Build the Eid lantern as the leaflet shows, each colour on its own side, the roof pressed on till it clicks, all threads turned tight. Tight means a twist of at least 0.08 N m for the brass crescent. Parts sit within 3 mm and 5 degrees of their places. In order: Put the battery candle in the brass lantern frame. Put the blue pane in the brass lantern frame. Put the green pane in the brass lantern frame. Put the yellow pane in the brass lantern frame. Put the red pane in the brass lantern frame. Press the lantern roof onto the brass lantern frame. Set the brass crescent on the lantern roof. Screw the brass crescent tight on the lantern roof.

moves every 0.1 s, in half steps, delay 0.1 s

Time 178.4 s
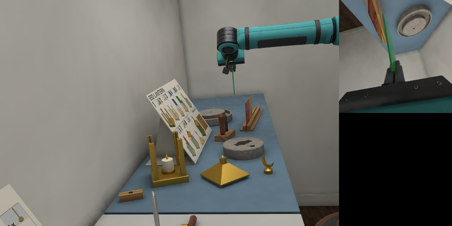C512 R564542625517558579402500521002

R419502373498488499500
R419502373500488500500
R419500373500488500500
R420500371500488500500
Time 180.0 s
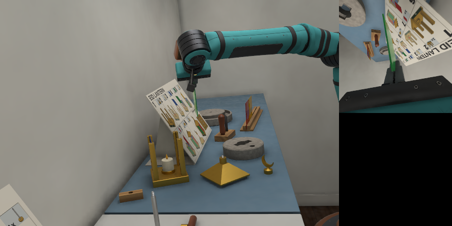C512 R513542545497558581400500496002

R422500376499488502500
R430506385500490500500
R441514403500492500500
R461526434500494500500
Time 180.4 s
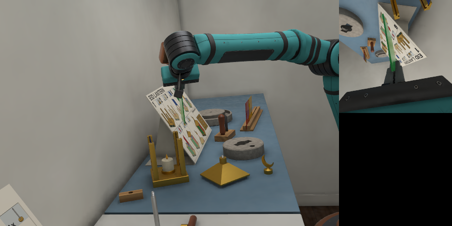C512 R502543527492559581400500491002

R480532463
R494524486
R499514496
hold
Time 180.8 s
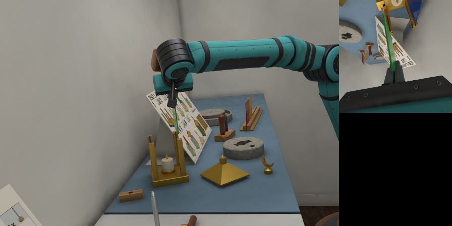C512 R496547516490558581401500487002

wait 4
R504496501
R506496502
hold
hold
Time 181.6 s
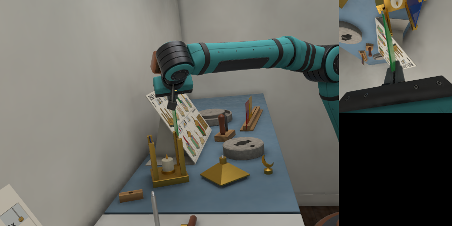C512 R495548516490559580401500487002

R504496501
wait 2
R504498501
R504504501
R504508501
R504512501
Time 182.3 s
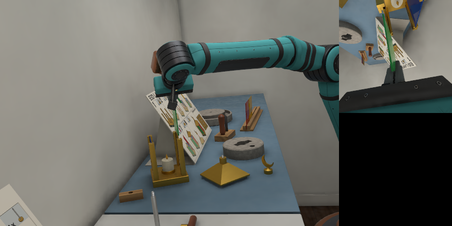C512 R496548516490559580401500487002

R502512501
R502508501
hold
R504500501
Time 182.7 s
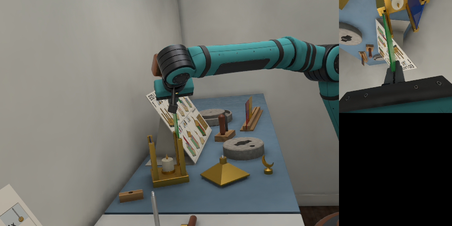C512 R495551516490559580401500487002

hold
hold
hold
R504518501
R504544501
